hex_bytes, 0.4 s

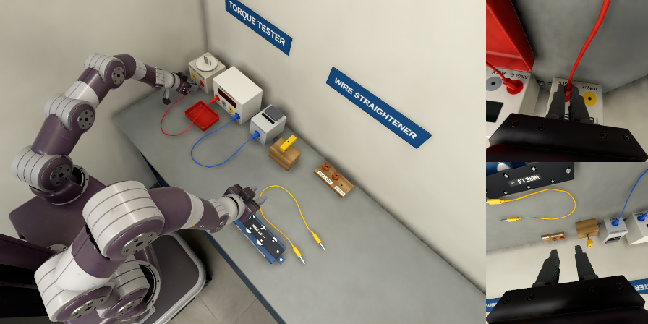R 66 779 300, 55 67 50, -67 0 74, 32. L -202 942 892, 52 71 48, -68 -1 74, 14. Base. Camera 996, 2 88 47, 100 -3 0

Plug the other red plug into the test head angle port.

800800800800800800A967C07FA846800800800FFF800800800
